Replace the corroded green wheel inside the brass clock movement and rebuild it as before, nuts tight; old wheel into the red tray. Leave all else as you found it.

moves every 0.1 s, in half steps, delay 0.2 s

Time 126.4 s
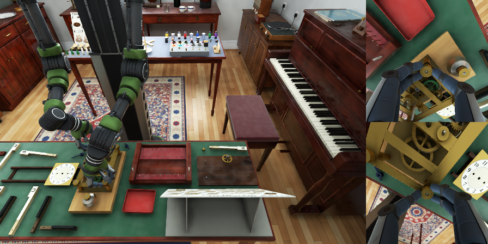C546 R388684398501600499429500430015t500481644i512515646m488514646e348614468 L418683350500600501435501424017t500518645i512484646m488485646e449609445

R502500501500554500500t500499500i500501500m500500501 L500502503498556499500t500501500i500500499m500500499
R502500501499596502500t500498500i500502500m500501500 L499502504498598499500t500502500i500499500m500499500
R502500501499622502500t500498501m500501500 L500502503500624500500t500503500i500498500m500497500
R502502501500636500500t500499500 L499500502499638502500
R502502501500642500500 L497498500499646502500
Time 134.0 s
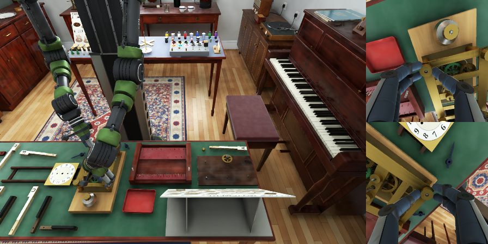C546 R388683398499600501435499576022t500479646i512518647m488519647e340613488 L418683351500600500407500537017t500518646i512482647m488484647e448599425

R500502503500472500500t500507498i500497499m500496499 L500502500500398500500t500487495i500510497m500511496
R503502502500436500500t500513496i500493497m500492497 L500500500500388500500t500487495i500510497
R503502502500402500500t500515495i500491496m500490497 L500500500499384502500
R503502502500380500500t500512496i500492497m500492498 L502500501499378502500
R502502504500368497500t500513495i500492496m500491497 L502500501497374500500
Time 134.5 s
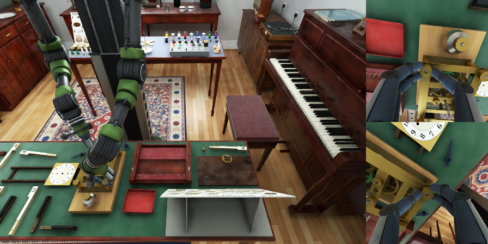C546 R388683398499600500433499574017t500482645i512515647m488517646e340613488 L418683351501600500400501492014t500516645i512484646m488485646e449604434

R502502504500364497500t500514494i500491496m500490496 L502500501497374500500
R502502504500366497500t500515494 L502500501497384500500
R502502504501364498500 L500500500497418500500
R501500506501362498500 L500500500497462500500t500490496i500506498m500507497
R499500504503364500500 L500500503498520499500t500497499i500502499m500502499
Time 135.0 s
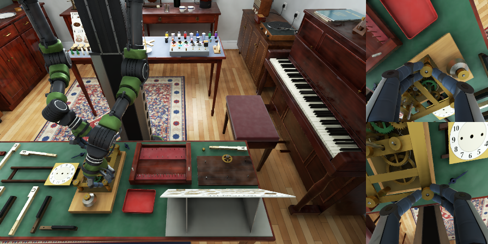C546 R388683398499600499400499499015t500483645i512514646m488516646e344614479 L418683350500600501439501420014t500517645i512485646m488486646e449609446

R499500504503370500500 L500500503498570499500t500501500i500499500m500499500
R499500504503398500500t500513496i500492497m500491497 L500502503500606500500t500502500i500498500m500498500
Rt500513495 L500502503500630500500t500503500i500497500m500497500
R498502503503500500500t500506498i500496499m500495499 L498500503499642502500m500497500
R499502502500560500500t500499500i500499500m500499500 L496500502500648503500
